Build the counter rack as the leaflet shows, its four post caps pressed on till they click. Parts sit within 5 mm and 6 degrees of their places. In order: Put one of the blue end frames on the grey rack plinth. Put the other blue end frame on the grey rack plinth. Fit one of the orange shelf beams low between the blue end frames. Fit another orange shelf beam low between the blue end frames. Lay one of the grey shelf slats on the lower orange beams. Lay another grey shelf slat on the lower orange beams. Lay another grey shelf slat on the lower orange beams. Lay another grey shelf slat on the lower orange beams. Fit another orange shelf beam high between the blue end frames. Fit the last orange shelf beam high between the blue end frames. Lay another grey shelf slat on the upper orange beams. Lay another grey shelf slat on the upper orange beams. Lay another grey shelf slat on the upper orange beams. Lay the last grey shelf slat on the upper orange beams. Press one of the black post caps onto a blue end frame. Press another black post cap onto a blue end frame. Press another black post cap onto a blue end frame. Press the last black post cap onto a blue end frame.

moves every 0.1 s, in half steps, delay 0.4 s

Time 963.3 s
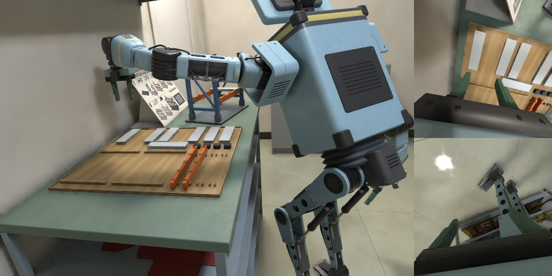C521 R680723556446584491481478404110e688610528 L407559536500600501598500479054e464521488

L475600529
L478598526500502500500
L486584517
L492564509
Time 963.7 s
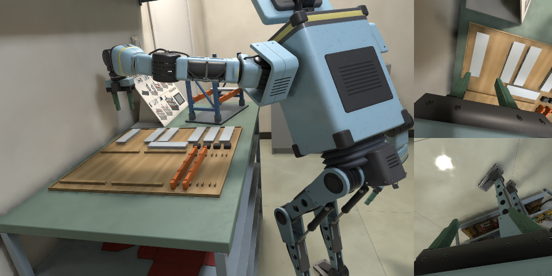C521 R680723556446584491481478404110e688610528 L403573539501600500598499479054e463524491

L497534503
hold
hold
L500500500
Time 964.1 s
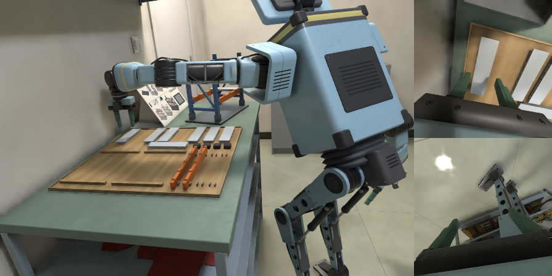C521 R680723556446584491481478404110e688610528 L399592544501600500598499478054e462531501

hold
hold
L501500502
L501502502
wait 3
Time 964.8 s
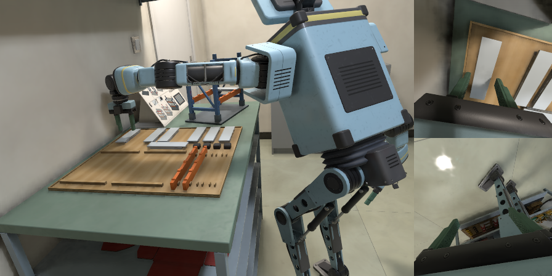C521 R681723556446584491481478404110e688610528 L399595544501600500598499478054e462533501

Le500492503
hold
L498498501e499484508
Le501484507
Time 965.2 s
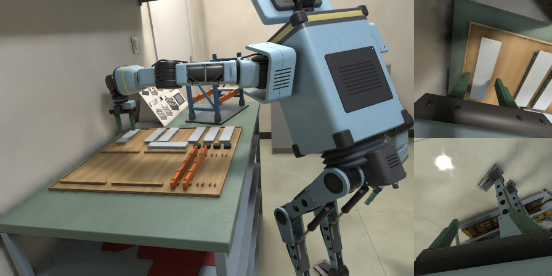C521 R681723556446584491481478404110e688610528 L399595544501600500598499478054e462533501

hold
hold
hold
L500508497
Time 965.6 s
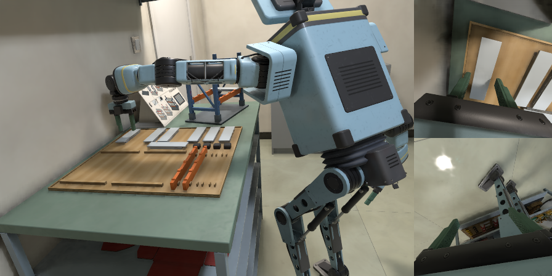C521 R681723556446584491481478404110e688610528 L399595544501600500597499478054e462531502

L502516496
L502522499
L500522500
L498522501
L500522500
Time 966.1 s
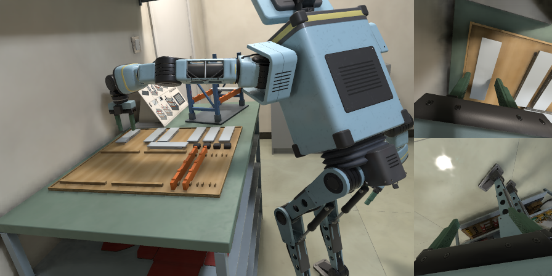C521 R681723556446584491481478404110e688610528 L399596544501600500597499478054e462530502

L501520502
L500518500
L500512500
hold
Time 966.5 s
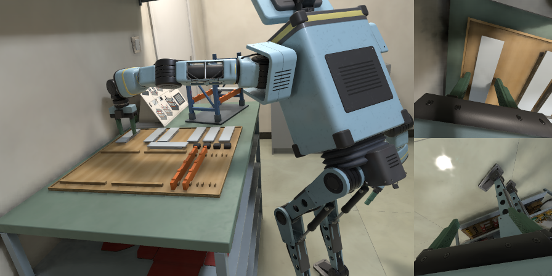C521 R681723556446584491481478404110e688610528 L399601544501600500598499478054e462533503

hold
L500500500500500500460
L500500500500500500460
L500500500499500498460
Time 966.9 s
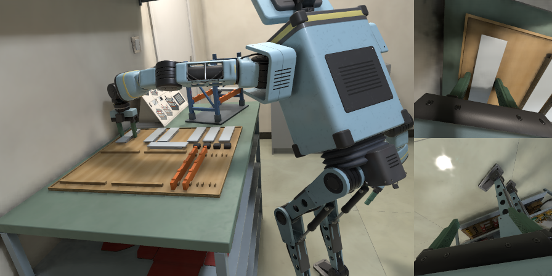C521 R681723556446584491481478404110e688610528 L399604544501600500598499478054e462534503

L500500500500500500490
L500500500500500500490
L500500500500498500490
hold
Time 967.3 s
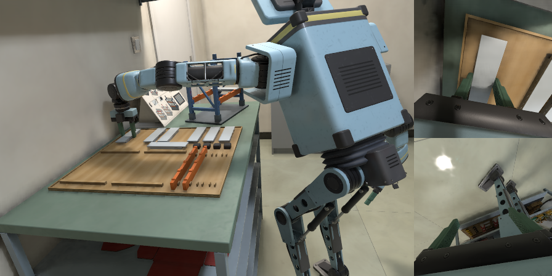C521 R681723556446584491481478404110e688610528 L399604544501600500598499478043e462534503

L500500500
hold
hold
hold
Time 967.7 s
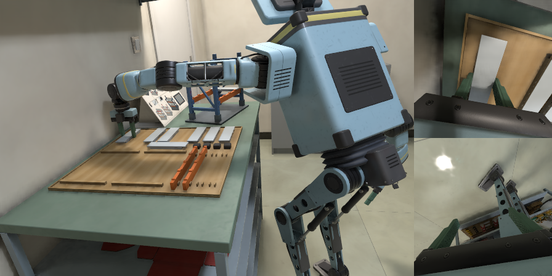C521 R681723556446584491481478404110e688610528 L399604544501600500598499478043e462534503

L500476500
L504454499
L520440499500492500500
L540442498500482500500
L564454499499476498500e502492428
L582468499499474498500e505504425
